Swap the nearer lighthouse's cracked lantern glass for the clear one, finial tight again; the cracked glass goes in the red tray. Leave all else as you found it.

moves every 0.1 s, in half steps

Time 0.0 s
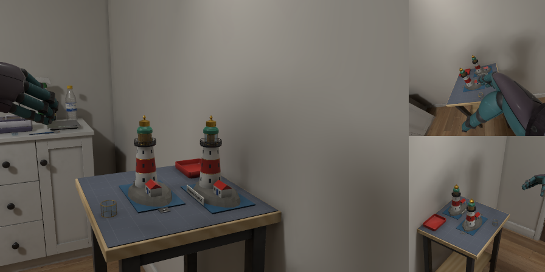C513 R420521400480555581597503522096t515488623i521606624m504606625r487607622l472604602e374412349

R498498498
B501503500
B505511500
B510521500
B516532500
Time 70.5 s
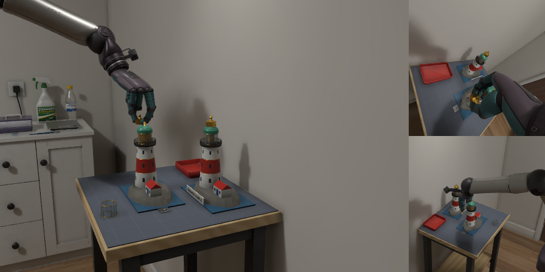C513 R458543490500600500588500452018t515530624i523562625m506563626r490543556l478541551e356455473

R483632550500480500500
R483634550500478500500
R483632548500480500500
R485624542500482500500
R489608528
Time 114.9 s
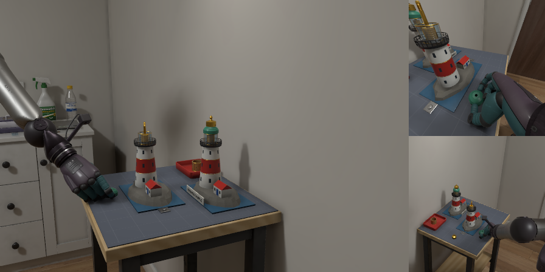C513 R442588463551580531552500415020t517522607i517570608m507544568r491540561l479540555e341490499

hold
Rm500500497r499501497l500500498
R500492500
R500472500
R502446500500498500500m500501498r500501499l500501499
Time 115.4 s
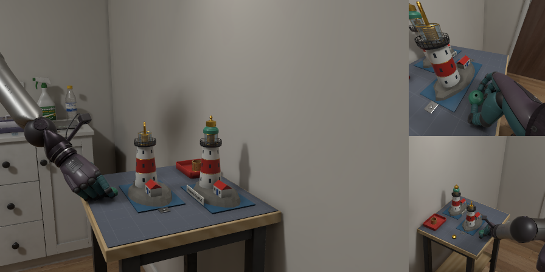C513 R442587464551580531552500415020t517522607i517570608m507544564r490541557l479540552e341489499

R504420498500496500500t500503498i501495498
R512402500500492500500t500502498i500496499m500501500r500502500
R520386502502488500500m500500502r500501501l500500501
R526378503500484500500m500500503r500500502
R530372503500482500500t500501499l500499502
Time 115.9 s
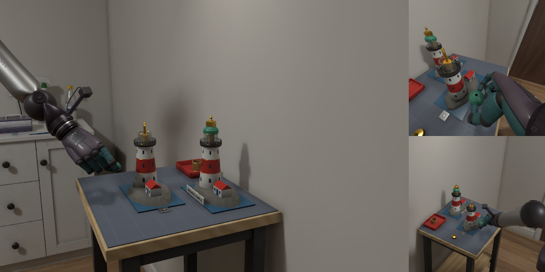C513 R445568465549580534557500418020t517522606i517570608m507545565r490542558l478541552e339471490

R530372505500480498500
R532370505500480498500
R534378505502480498500
R540392507502480500500
R550418509500480500500
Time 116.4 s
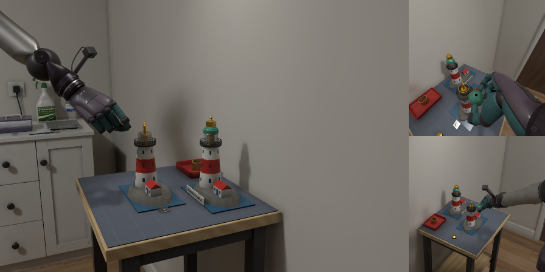C513 R451544467544580541568500427021t517522606i517570608m507545566r490542559l478540554e338451472

R560448513500480500500
R564476517500482498500
R560496515502484498500
R546504511t499502499m500499501
Ri501495498
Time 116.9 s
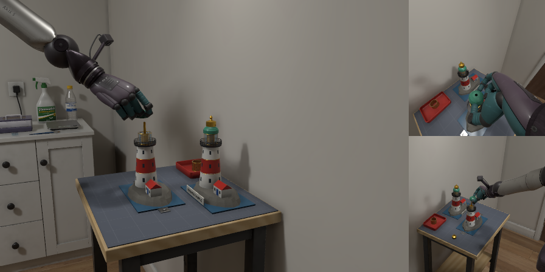C513 R463539470539580546576500435020t517522606i517570608m507544566r490542559l478540554e350446463

Rt499503499i501494498m500500499r500501499l501501499
R502500498500498500500t500501499i501496499
Rm500500499
Rm500500501r500499501l500500501
R498498498l500499501
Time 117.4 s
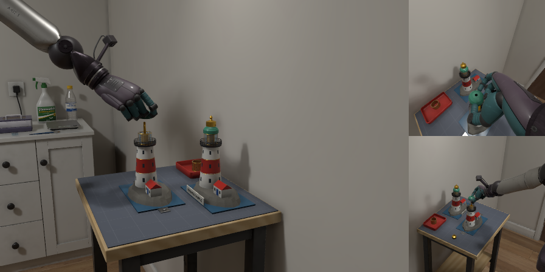C513 R464539470538580546577500436020t517522606i517570608m507544566r490542558l479541553e352446462

hold
hold
R496506496
R496514496
R496518496
R498516496
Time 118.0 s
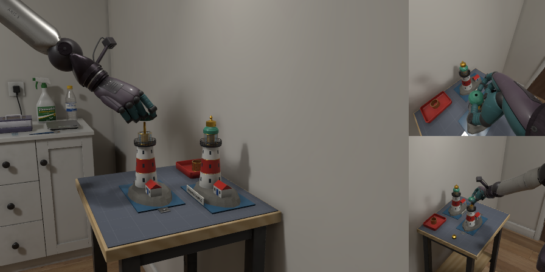C513 R464541470538580546577500436020t517522606i517570608m507544566r490541559l479540554e352446462

R498512496
R498510496
hold
R498504498
hold
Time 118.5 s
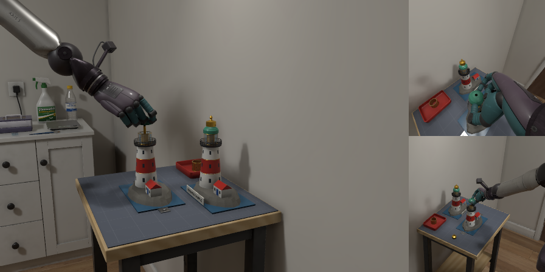C513 R464543470538580546577500436020t517522606i517570608m507544566r490541559l479540554e353447463

hold
hold
R498508498
R498518498
R498524498
R498524498
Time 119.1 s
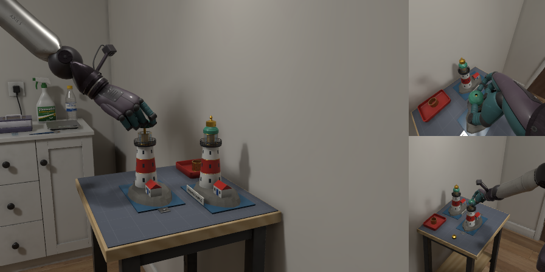C513 R464545470538580546577500436020t517522606i517570608m507544566r490541559l479540554e355448464

R498520498
R498516498
R498510498t499502500i500495498
Ri500494498m500500499r500501499
Rt500503499i501494497m500500498r499501498l500501499
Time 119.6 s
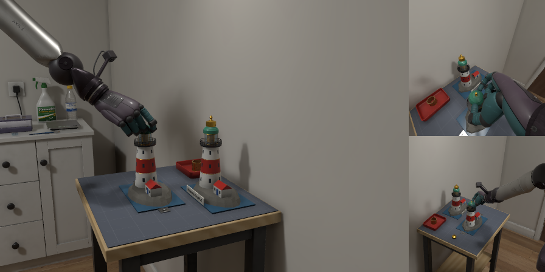C513 R464548470539580546577500436020t517522607i517570608m507544566r490542559l479540554e356449466

Rt500504498i501493497l500501498
Rt500505498m500501498r500501498
Ri501492497m500501498
Rt500502499i501496499m500500499
Rt500499500i500499500m500499501r500499501l500500501
Rt500498500i500502500
Rt499495500i499504500
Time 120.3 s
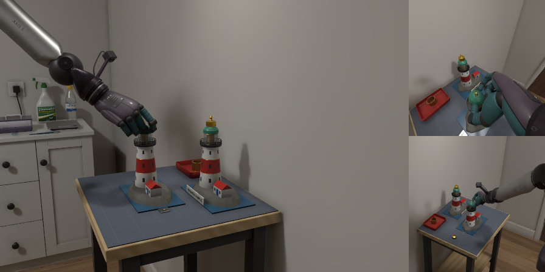C513 R464548470538580546577500436021t517521607i517571608m507544564r490542558l478541552e356449466

Rt499493501i499508500m500500503r500499502l500500502
Rt499496500i499508499m500500506l501499504
Ri500504500m500500506r500497504l500499503
Ri500501500m500500506l501498503
R498490494i500499500r500498503l501498503
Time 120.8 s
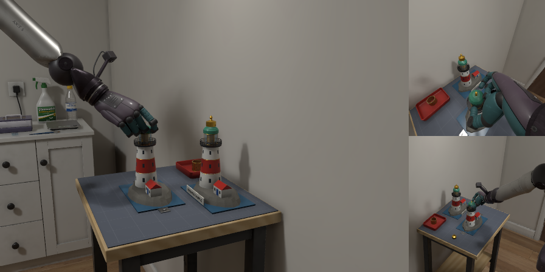C513 R464548470538580546577500436030t516516607i516579608m507544571r490539561l478540556e356449466

R494472490m500500503r500500502l501499503
R488452484r500500502
R484434478
R482430478r500501501l500500501
R484436480r500501501
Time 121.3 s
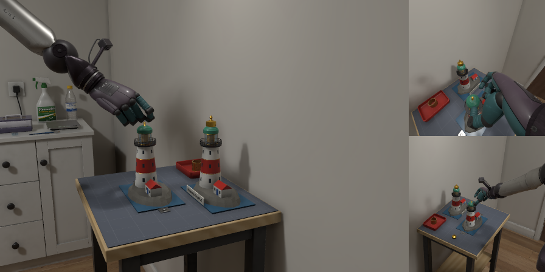C513 R462540468539580546577500436030t516516607i516578607m507544574r490539564l479539559e351445460

R488454486r500501501
R494472490r500501501
hold
hold
hold
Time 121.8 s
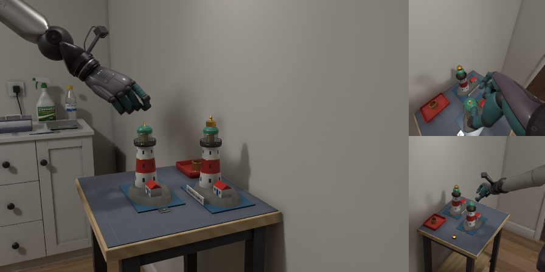C513 R461534466538580546577500436030t516516607i516578607m507544574r490540566l479539560e347442457

hold
Rt500499501i500501502m500500501
Rt501496508i500507510m499500512
Rt503487515i502517517m498513535
Rt498478515i504523514m499544547
Rt499477509i507518507m501558538
Ri506509501m502548517
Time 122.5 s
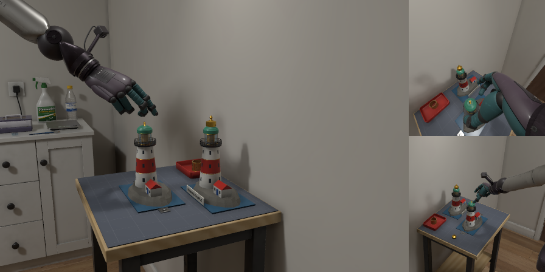C513 R461534466538580546577500436081t516495624i520603625m505580623r490540566l479539560e347442457

Rt499493499i504503499m501526502
Ri502501500m500510499
hold
Rt500499500
hold
hold
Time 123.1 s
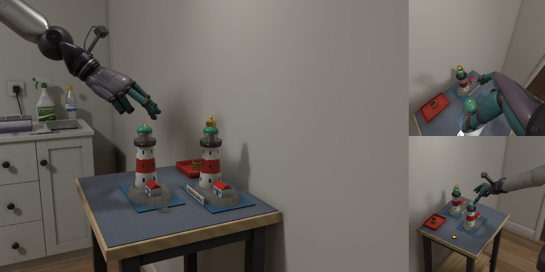C513 R461534466538580546577500436096t515487623i524606624m506606625r490540566l479539560e347442457

hold
R494498520496498502500t500508501i500489501m500492500
R491498544492494504500t500512501i500485501m500488500
R488498574488490506500t500513501i500487500m500488500e481518534
R486500594484486506500t500513500i500489500m500488500e481522538
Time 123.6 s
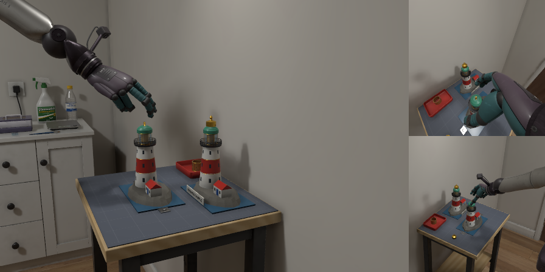C513 R459534472536582545579499438080t515499624i524592625m506596625r490540566l479539560e345443460

R484512602480482508500t500513500i500488500m500488500e489526540
R484524600476478511500t500513500i500487500m500488500e499528544
R486540588472476513500t500512500i500490500m500488500e513530542
R490554572472476513500t500504500m500495500
R493568554472476513500t500503500m500495500
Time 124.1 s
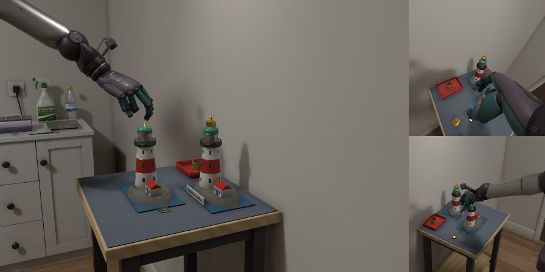C513 R456541492523592533588496452047t515515624i524576625m506579625r490540566l479539560e345449468

R495576542472476513500t500503500m500497500
R497582534472476515500t500503500i500498500l500500499
R497586528472476515500i500499500l501500500
R499588526472476513500t500503500i500498500m500498500
R497588526472474513500t500501500i500501500m500499500
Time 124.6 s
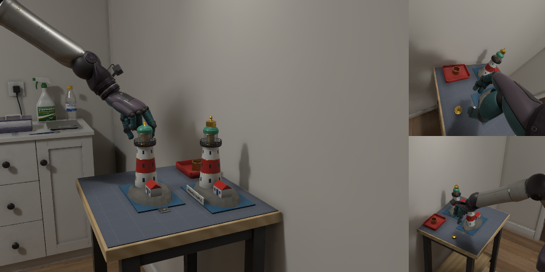C513 R455558498510598517595496468041t515519624i524574625m506575625r490540566l479539560e353456475

R497588526472474513500
R497584524474476513500t500499500
R498572520478480510500
R498556516482484508500
R498534508
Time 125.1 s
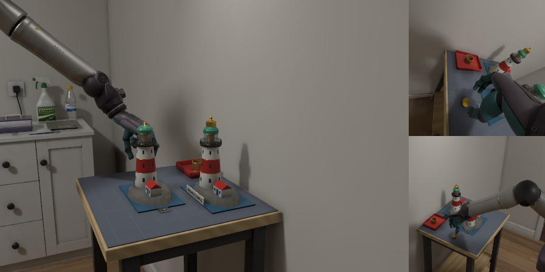C513 R455573502501600501598500482042t515518624i524575625m506575625r490540566l479539560e361466481

hold
hold
R498500498
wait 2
R498508498500506500500t500503500i500498500m500499500
R498518500500512500500t500508499i499496499m500496499r500500499l500500498
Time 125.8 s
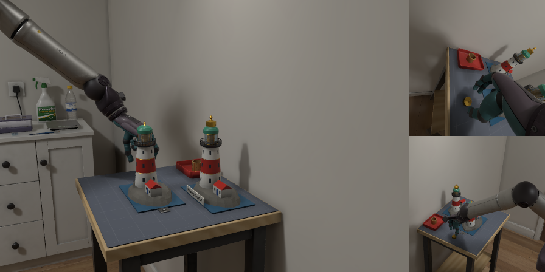C513 R454575502500600500599500483041t515519624i524575625m506575625r490540566l479539560e361467483

R496530500500520500500t500503500i500498500m500499500r499500500l499500500
R496536500500524500500t500499500r500500501
R496534498500524500500l500500501
R498528498500518500500
R498524498
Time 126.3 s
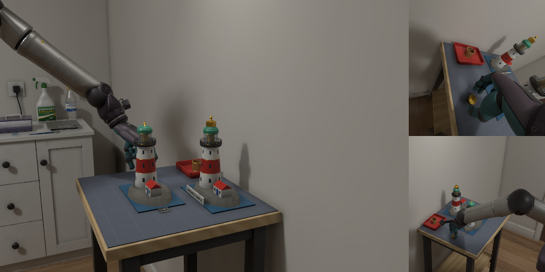C513 R454582503500600500595500469038t515520624i524573625m506573625r490540566l479539560e360475488

R498520498500506500500
R498514498
hold
hold
Rt500506500i500494500m500494500
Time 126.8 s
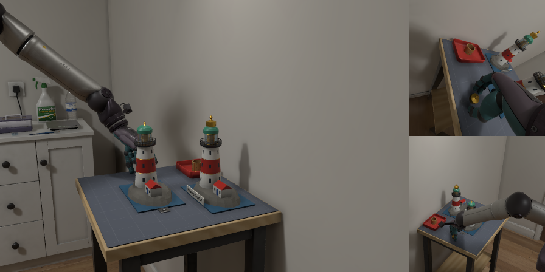C513 R454584503500600500594500467038t515520624i524573625m506574625r490540566l479539560e361477489

Rt500502500i500499500m500499500
Rt501507499i499496499m500497499r500500498l500500499
Rt501511498i499494499m500495499r500500497l501500497
Rt501513497i499493498m500494498
Ri500495499m500495499r500500497
